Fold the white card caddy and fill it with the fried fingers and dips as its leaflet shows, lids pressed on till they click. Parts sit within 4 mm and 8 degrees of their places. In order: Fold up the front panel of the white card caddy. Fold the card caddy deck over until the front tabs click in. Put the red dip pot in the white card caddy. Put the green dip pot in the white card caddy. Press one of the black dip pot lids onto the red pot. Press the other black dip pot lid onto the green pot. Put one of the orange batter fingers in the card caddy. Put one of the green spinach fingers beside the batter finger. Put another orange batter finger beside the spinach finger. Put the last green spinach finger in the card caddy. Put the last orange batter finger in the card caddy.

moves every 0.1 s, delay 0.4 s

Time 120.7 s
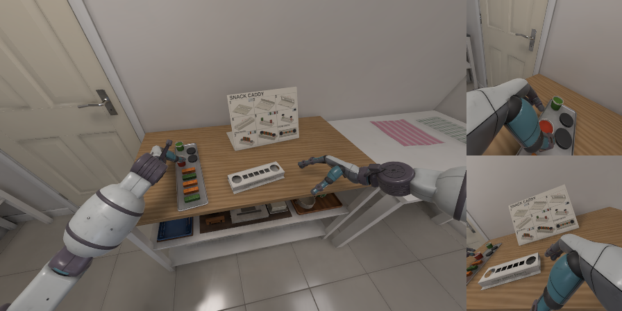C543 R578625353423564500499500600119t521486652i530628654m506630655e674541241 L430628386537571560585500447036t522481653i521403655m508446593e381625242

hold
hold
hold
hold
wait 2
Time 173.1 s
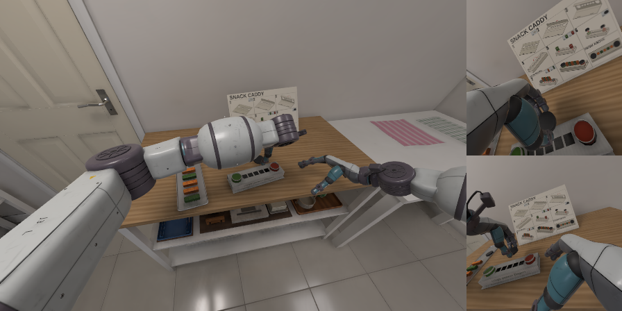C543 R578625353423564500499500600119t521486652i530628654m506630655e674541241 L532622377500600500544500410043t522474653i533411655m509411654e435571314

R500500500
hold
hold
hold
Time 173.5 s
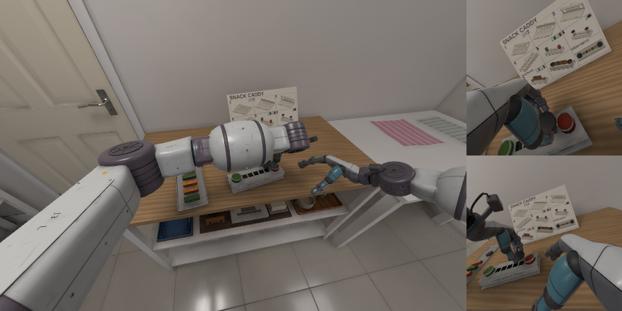C543 R578625353423564500499500600119t521486652i530628654m506630655e674541241 L539626375500600500542500409043t521474654i533411655m509411655e439571314

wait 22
L509501502
L519503504
L526505504
L524505504
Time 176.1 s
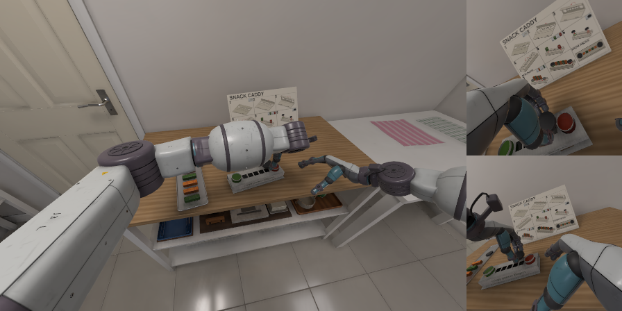C543 R578625353423564500499500600119t521486652i530628654m506630655e674541241 L539625375500600500542500409043t521474654i533411655m509411655e439571314

L515503503e516498501
L505503501
L500505500501500500500
L499509499
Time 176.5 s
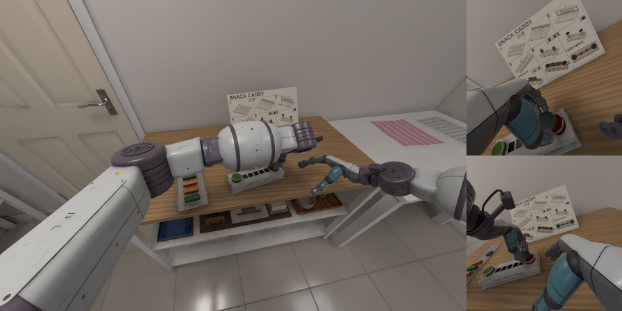C543 R578625353424564500499500600119t521486652i530628654m506630655e674541241 L546627376500600499542499409043t521474654i533411655m509411655e445571315

L500506500
hold
hold
hold
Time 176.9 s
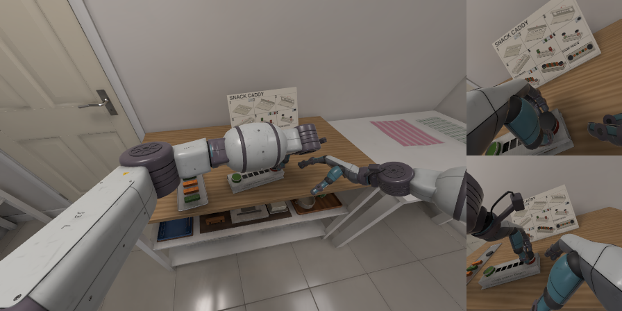C543 R578625353423564500499500600119t521486652i530628654m506630655e674541242 L549629377500600500542500409043t521474654i533411655m509411655e450572315

hold
hold
hold
hold
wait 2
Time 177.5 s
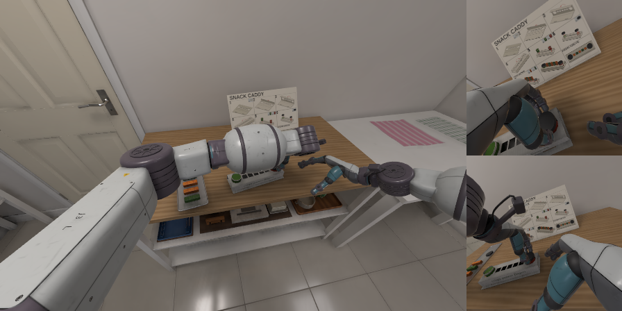C543 R578625353423564500499500600119t521486652i530628654m506630655e674541242 L549630377500600500542500409043t521474654i533411655m509411655e450573315

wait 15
L500504500t502482496i500508499m499509497
L500506500t502475493i499512497m499512495
L500508500t502474493m499513495
L500511500t502472493i499514497m500515495
L500513501t503468491i498516496m500516495
L500514500t504465490i498518496m500517495
L500514500t504464489
hold
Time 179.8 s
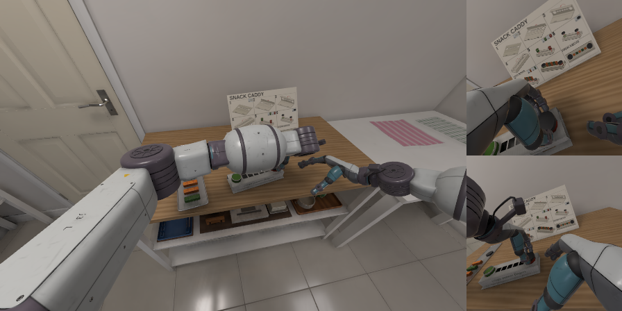C543 R578625354423564500499500600119t521486652i530628654m506630655e674541242 L549631377500600501542500409042t521473653i534412654m508412654e450573315

L500512501
Lt504465490
hold
Lt503467491i497517496m500516496
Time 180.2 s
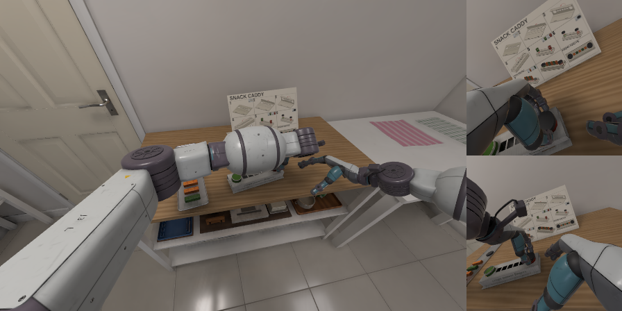C543 R578625354424564500499500600119t521486652i530628654m506630655e674541242 L549632377500600501542501409041t521473653i535412654m509412654e450574315

Lt503468491i497516496m500515496
Lt503469492i497516497
Lt503470492i497515497
Lm500514496
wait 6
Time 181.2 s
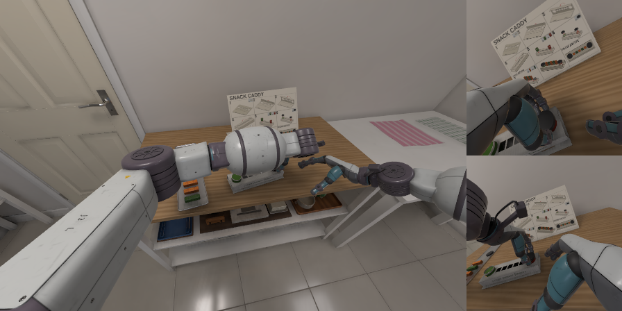C543 R578625354424564500499500600119t521486652i530628654m506630655e674541242 L549632377500600501542501409041t521473653i535411654m508412654e450574315

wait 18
L500505501
L500498501e499495502
L500494501
L500491500
L500492499
Lt503472493
hold
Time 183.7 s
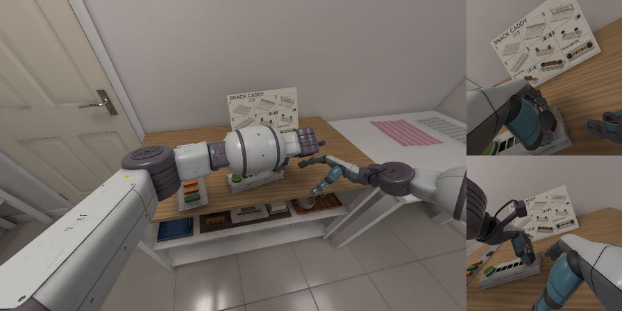C543 R578625353424564500499500600119t521486652i530628654m506630655e674541242 L549631377500600501542500409041t521473653i535411655m508412654e450573315

hold
Li498515497m500514496
hold
hold
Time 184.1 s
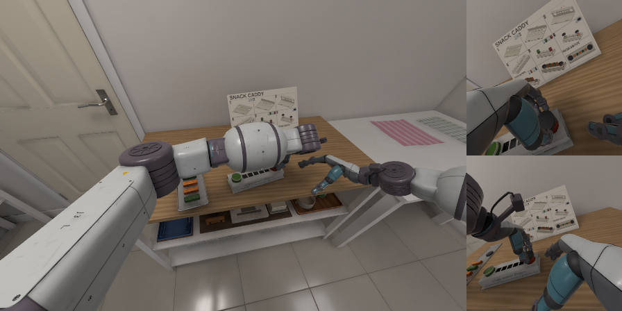C543 R578625353423564500499500600119t521486652i530628654m506630655e674541242 L549628376500600500542500409041t521473653i535411655m508411654e450572315

L500500500
Lt503473494i497514497m500513496
Li497513497
Lt503474494
hold
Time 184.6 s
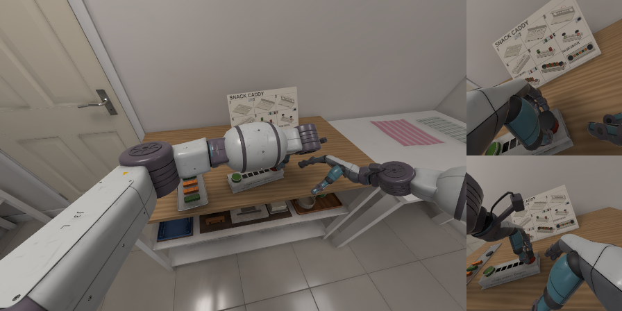C543 R578625353423564500499500600119t521486652i530628654m506630655e674541241 L549628376500600500542500409041t521473653i535412655m508412654e450572315

Lm500512496
hold
hold
hold
hold
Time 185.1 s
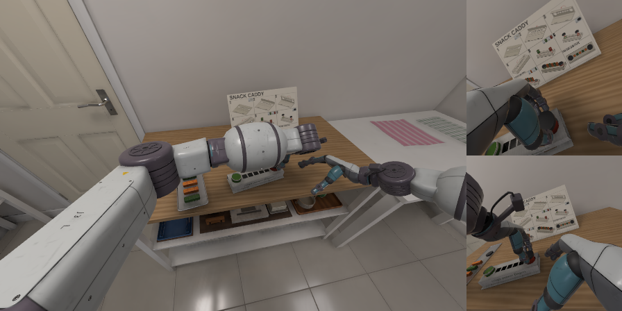C543 R578625353423564500499500600119t521486652i530628654m506630655e674541241 L549628376500600500542500409042t521473653i534411655m508412654e450572315

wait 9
L500505500
L500510500t501481496i499510498m500509498
L500509500t500493499i499503499m500503499
Lt500501500i500499500m500499500
hold
Li500499500m500499500
Lt501500500i500499500m500499500
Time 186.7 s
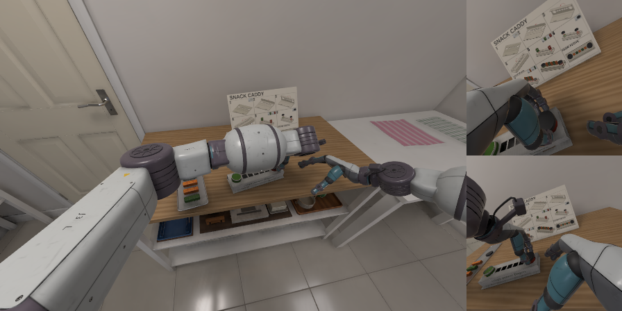C543 R578625353423564500499500600119t521486652i530628654m506630655e674541241 L549631377500600500542500409042t521474653i535411655m508412654e450573315

Lt500502500i500497500m500497500
Lt500506500i499494500m500494500
Lt501505500i499495500m501494500
Lt501502500i499498500m501498500
L500498500
L500488500t500499500
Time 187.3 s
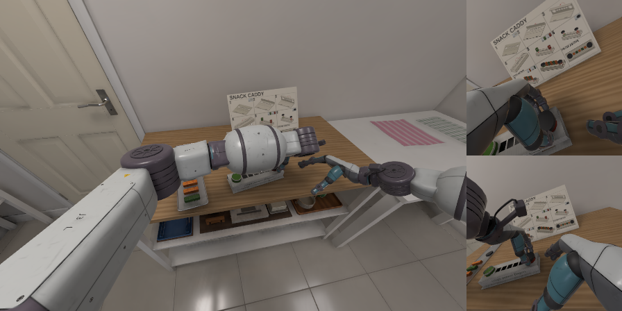C543 R578625353423564500499500600119t521486652i530628654m506630655e674541241 L549631377500600500542500409047t521476653i535409655m508409654e450573314

L498476500e496486503
L486471501500502500500
L471475503500503500500t500501500i500499500m500498500
L456487504499504500500t500502500i500498500m500497500
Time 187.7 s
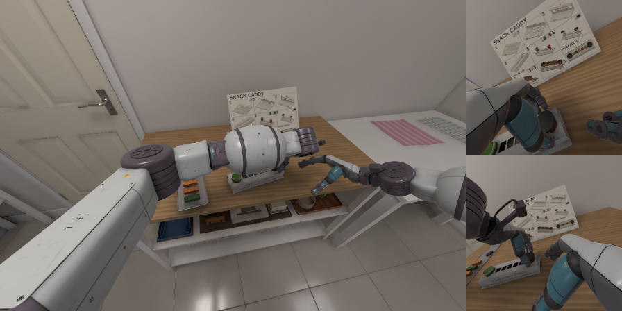C543 R578625353423564500499500600119t521486652i530628654m506630655e674541241 L549631377500600500542500409056t521480653i534404655m509404654e450573314

L447496505499505500500e447495494
L443502505499505500500e444496491
L444502505500505500500e445497488
L445502505500505500500e447498485
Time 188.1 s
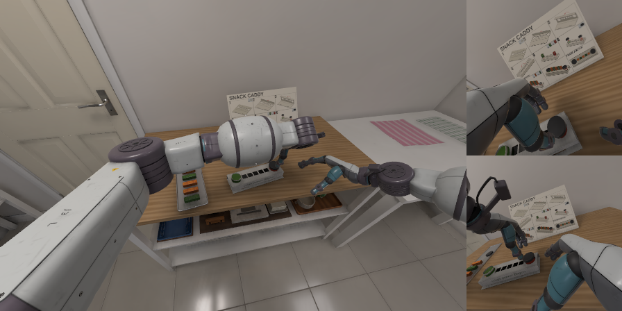C543 R578625353423564500500500600119t521486652i530628654m506630655e673541242 L543622377500600501540501408055t521480653i534405655m509405654e443568316

L445502505499505500500e448497483
L444502505499505500500e449497480
L444503505499505500500e450497478
L444502505500505500500e452496476
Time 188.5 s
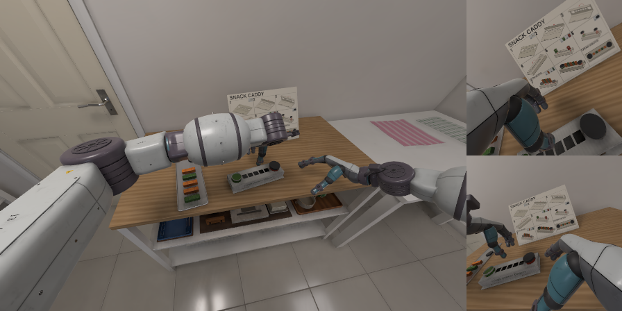C543 R578625353423564500499500600119t521486652i530628654m506630655e674541241 L521621379500600500533500406059t521481653i534403655m509402654e421567312

L444503504500505500500e454497475
L444501505500505500500e456496473
L444502505499505500500e458496472
L445502506500505499500e462495472
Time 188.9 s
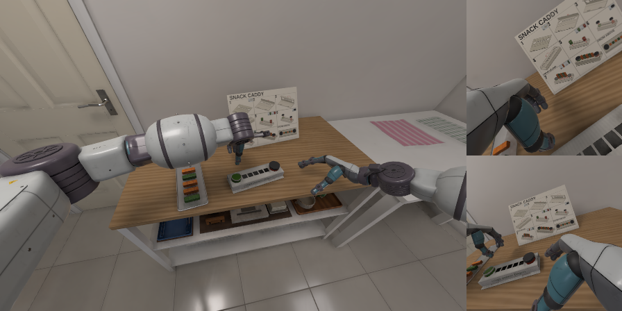C543 R578625353423564500499500600119t521486652i530628654m506630655e674541241 L499621382500600500526500403059t521481653i534403655m509402654e401565304

L446504506500505499500e465496472
L449506510500505500500e472498476
L454511514500504500500e479500481
L463517519500503500500
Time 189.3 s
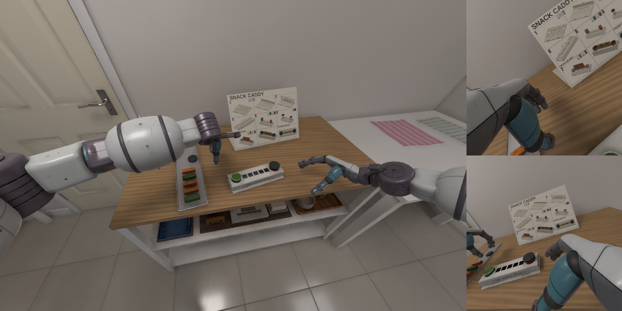C543 R578625353423564500499500600119t521486652i530628654m506630655e674541241 L476622384499600500519500402059t521481653i534403655m509402654e383564294

L470520523
L481521524500501500500
L488519522
L495512514
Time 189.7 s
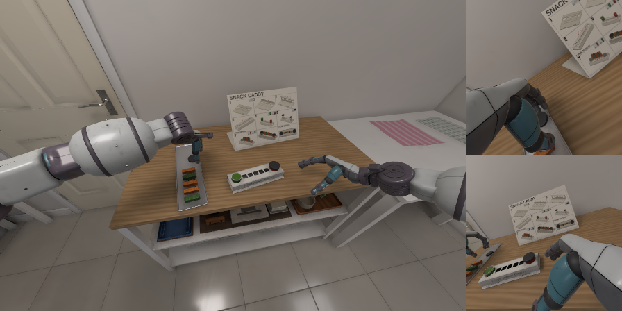C543 R578625353424564500499500600119t521486652i530628654m506630655e674541242 L455625388500600500512500401059t521481653i534403655m509402654e371563284

hold
hold
hold
hold
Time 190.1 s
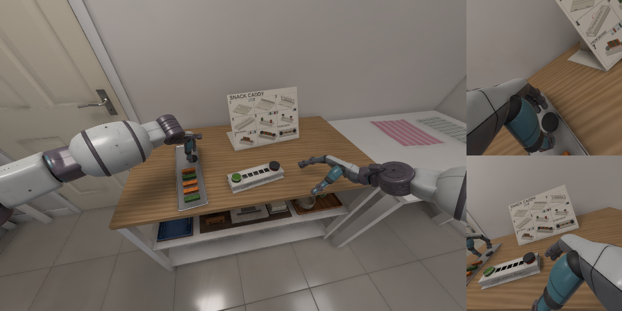C543 R578625353424564500499500600119t521486652i530628654m506630655e674541241 L446633397500600499510499400059t521481653i534403655m509402654e372566284

hold
hold
hold
hold
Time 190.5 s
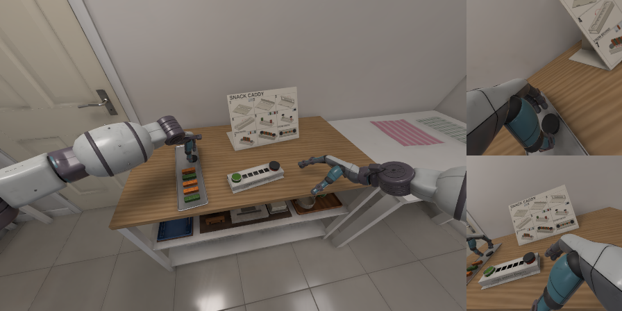C543 R578625353423564500499500600119t521486652i530628654m506630655e674541242 L445634398500600500510500401059t521481653i534403655m509402654e372567284

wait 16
L500506503
L499513505e504502503
L500518504
L500516502
L500511499
Li500499500
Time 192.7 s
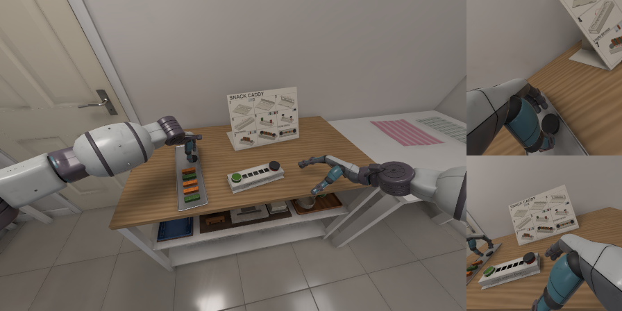C543 R578625353423564500499500600119t521486652i530628654m506630655e674541242 L445635398500600500510500401059t521481653i534403655m509402654e372567284

Lt500496500i500504500m500503500
L500504500t500493500i500508500m500507500
Lt500490500i500511500m500510500
Lt500490500i500506500m500505500
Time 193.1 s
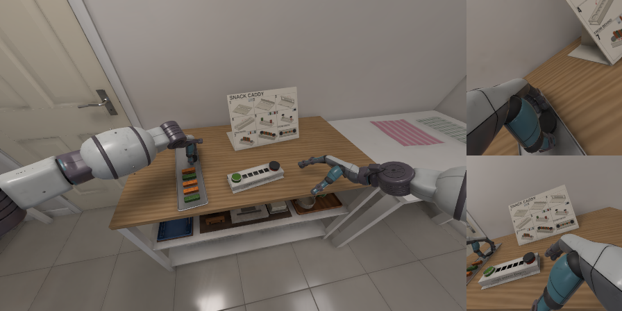C543 R578625353423564500499500600119t521486652i530628654m506630655e674541242 L445640400500600500510500401059t521482653i534403655m509402654e374569285

Lt500495500i500505500m500505500
Lt500498500i500502500m500501500
Lt501494499i500505499m500503499
Lt501489498i499506499m500504499
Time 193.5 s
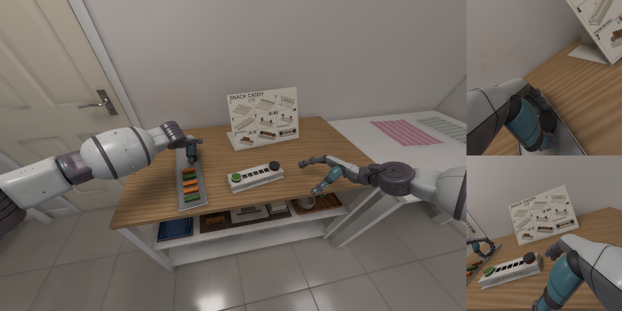C543 R578625353423564500499500600119t521486652i530628654m506630655e674541242 L445640399500600500510500401050t521478653i534409655m509408654e374569285

Lt501488498
Lt501486498i499507499m500505499
Li499508499
hold
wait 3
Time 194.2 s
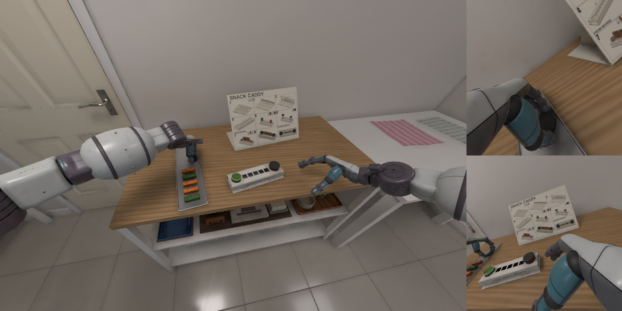C543 R578625353423564500499500600119t521486652i530628654m506630655e674541242 L445640400500600500510500401043t521476653i534413655m509413654e374569285

hold
L499496500
L499486500
L500470501
L503460498e495479502
L515461488e496480502
L527470476e498486502
L538484467e501496502
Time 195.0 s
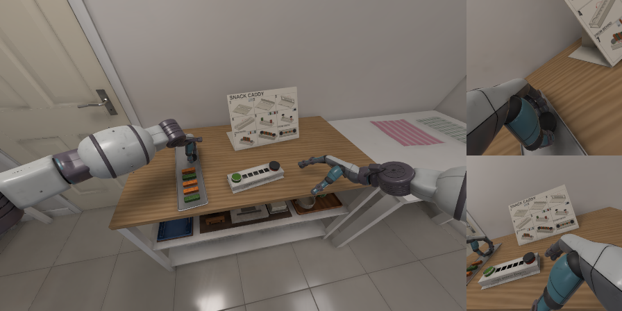C543 R578625353423564500499500600119t521486652i530628654m506630655e674541241 L445637399500600500510500401043t521476653i534413655m509413654e373568284

L543494463e504501504
L546501460e508505506
L546501460e511505508
L546501460e513506510
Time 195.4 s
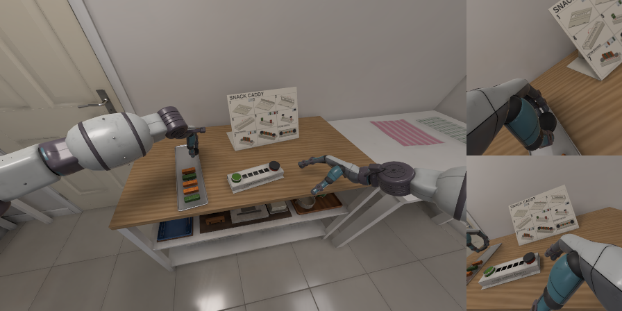C543 R578625353423564500499500600119t521486652i530628654m506630655e674541242 L452622393500600501510501401043t521476653i534413655m509413654e371561285

L546501460e516507512
L546502460e519507514
L545501463e521507515
L537505469e519508513
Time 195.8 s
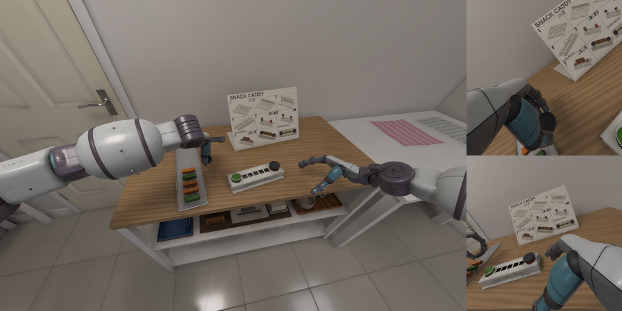C543 R578625353423564500499500600119t521486652i530628654m506630655e674541242 L471622377500600501510501401043t521476653i534413655m509413654e374563287

L526508477e515509509
L513507488e508505504
hold
hold
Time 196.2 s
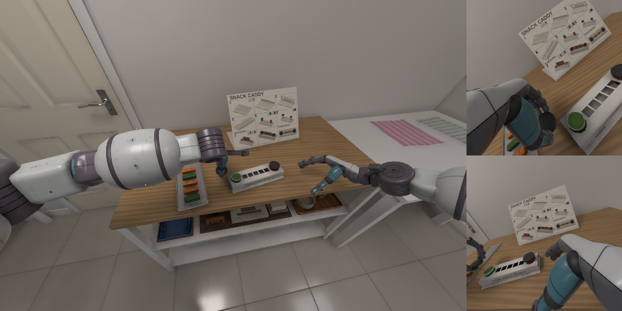C543 R578625353423564500499500600119t521486652i530628654m506630655e674541242 L489622361500600501510501401043t521476653i534413655m509413654e381565292

hold
hold
hold
hold
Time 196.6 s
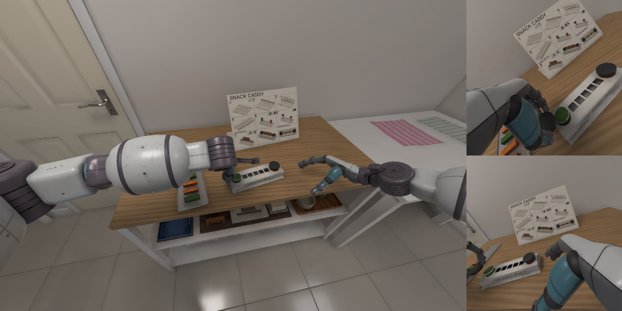C543 R578625353423564500499500600119t521486652i530628654m506630655e674541242 L494625357500600501510501401043t521476653i534413655m509413654e385568294

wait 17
L510503504
L519505508
L524507511t502487498i499508498
L522506511e520503512
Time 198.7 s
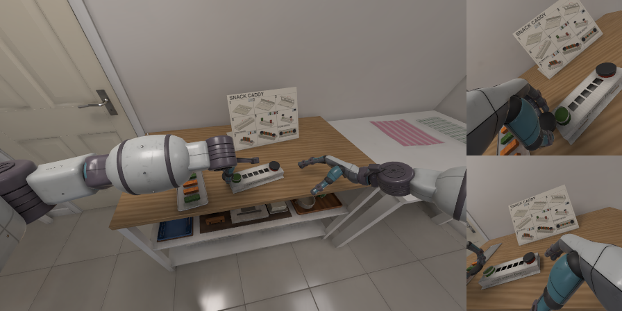C543 R578625353423564500499500600119t521486652i530628654m506630655e674541242 L493625357500600500510500401043t521476653i534413655m509413654e385568294

L514505506
L505503502
L500505500
L499508500
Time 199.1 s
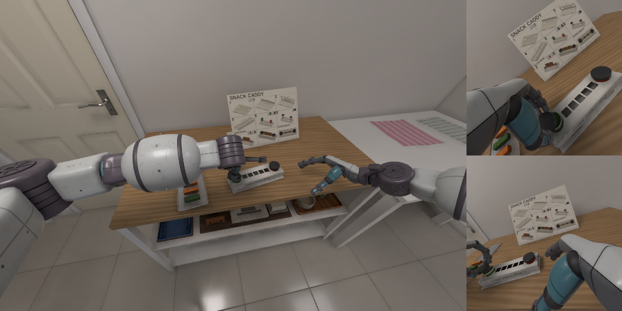C543 R578625353423564500499500600119t521486652i530628654m506630655e674541242 L501627360500600500510500401043t521476653i534413655m509413654e391570298

hold
L500503500
hold
hold
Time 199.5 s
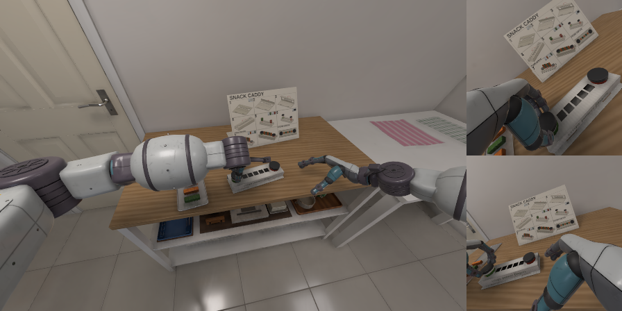C543 R578625353424564500499500600119t521486652i530628654m506630655e674541242 L503629361500600500510500401043t521476653i534413655m509413654e395571300

hold
hold
hold
hold
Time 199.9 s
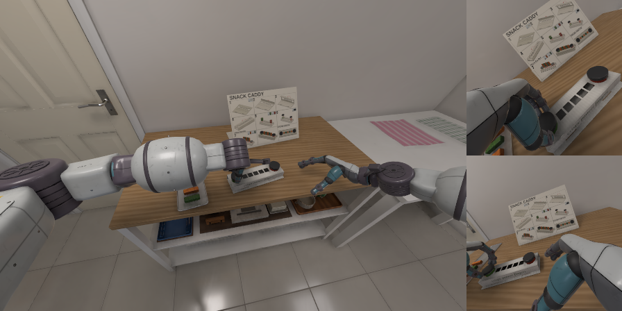C543 R578625353423564500499500600119t521486652i530628654m506630655e674541242 L503630361500600500510500401043t521476653i534413655m509413654e394572299

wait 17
L500503500t502484497i499509498m499506499
L500505500t503475494i499513496m499510497
L500507500t504471493i498515496m499511497
L500510500
L500512500t504470492i498516496m500512496
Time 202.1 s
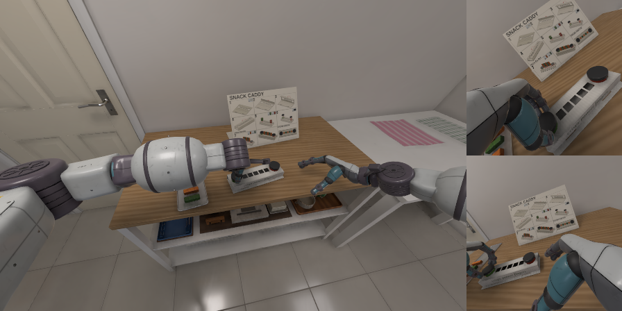C543 R578625353423564500499500600119t521486652i530628654m506630655e674541242 L503630361500600500510500401043t521476653i534413655m509413654e395572299

L500514500
Lt503470492m500513495
Lt503468492m500513496
L500511500t503467491i498517496m500514496
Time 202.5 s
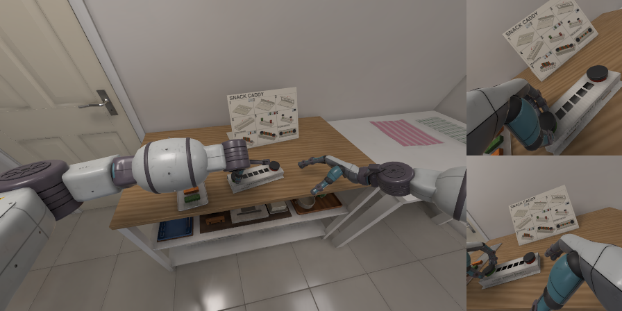C543 R578625354423564500499500600119t521486652i530628654m506630655e674541242 L503631362500600501510501401042t521475653i534413654m508413654e395573300

Lt503465491
hold
Lt503466491
hold
Lt503467491i498516496m500513496
hold
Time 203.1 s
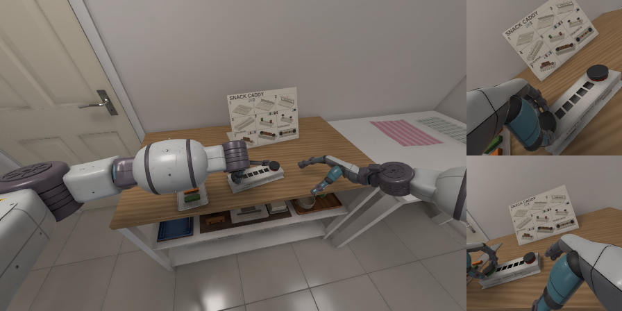C543 R578625354423564500499500600119t521486652i530628654m506630655e674541242 L503632362500600501511501401042t521475653i534414654m509414653e395573299

Lt503468492
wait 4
Lt503469493i498515497m499512497
hold
hold
Lt503470493
Li498514497
Lt503471493
hold
hold
hold
Lt503470493
hold
hold
L500504500e499498501
L500497500e499494502
L500493500
L500490500
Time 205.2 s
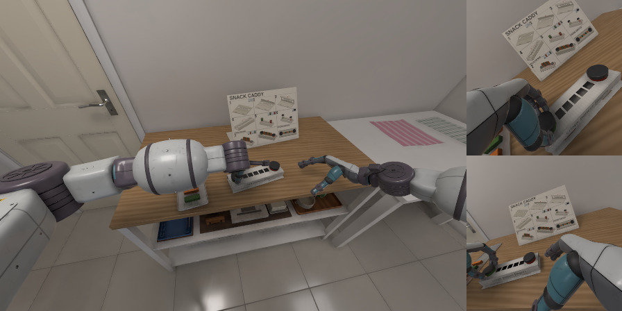C543 R578625354423564500499500600119t521486652i530628654m506630655e674541242 L503632362500600501510501401042t521475653i534414655m508414653e395573299

Lt503472493
hold
L500500500t503474494m500512496
hold
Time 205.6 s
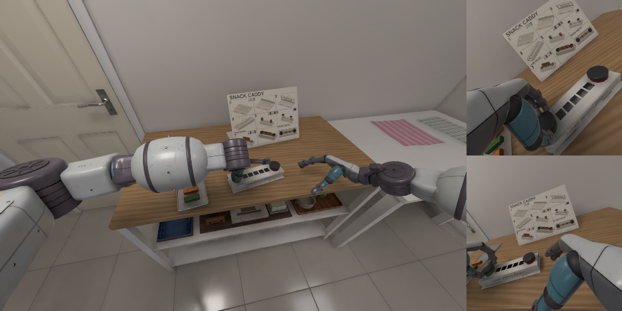C543 R578625353423564500499500600119t521486652i530628654m506630655e674541241 L503629361500600500510500401042t521475653i535413655m508413654e395571299

hold
Li498514496
hold
hold
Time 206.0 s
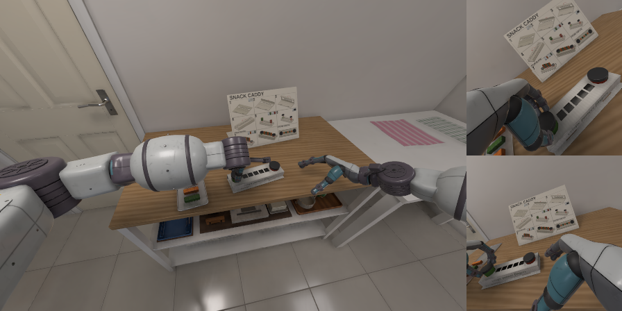C543 R578625353423564500499500600119t521486652i530628654m506630655e674541241 L503628361500600500510500401042t521475653i535413655m508413654e394571299

hold
Lt503472494i498515497
hold
hold
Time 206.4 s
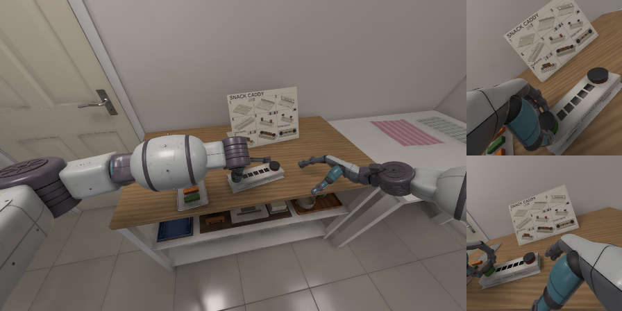C543 R578625353423564500499500600119t521486652i530628654m506630655e674541241 L503628361500600500510500401042t521475653i535413655m508413654e394571300

hold
Lt502474494i497514496
hold
Lt502476495i498513497m500511497
hold
